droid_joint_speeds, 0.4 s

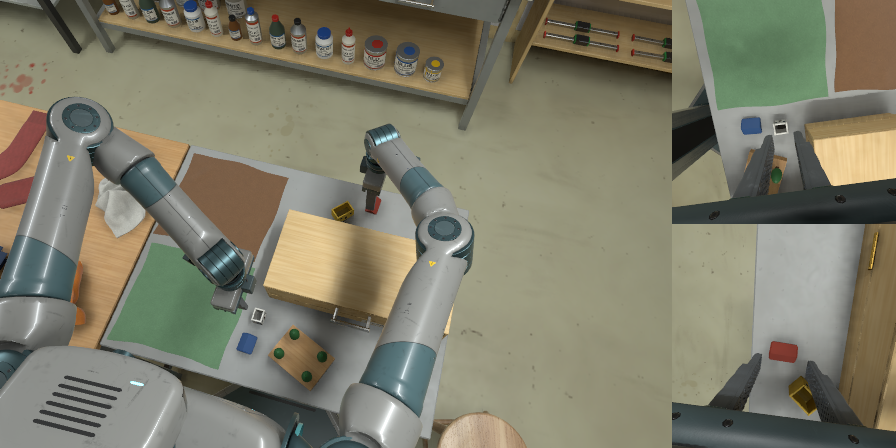R joints 78 15 -104 51 -88 70 -49, 754 -157 79, -1 0 -100, -100 6 1, 67. L joints 93 20 -120 136 -110 69 30, 364 74 163, 0 0 -100, 100 1 0, 31. Torso joints 838. Base. Camera 137 -209 1265, 39 10 -92, 26 -97 0

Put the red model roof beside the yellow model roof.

[-0.03, -0.01, 0.00, -0.03, -0.01, -0.03, -0.01, 0.48, 0.00, 0.00, 0.00, 0.00, 0.00, 0.00, 0.00, 0.76, 0.000, 0.000, 0.000, 0.000]
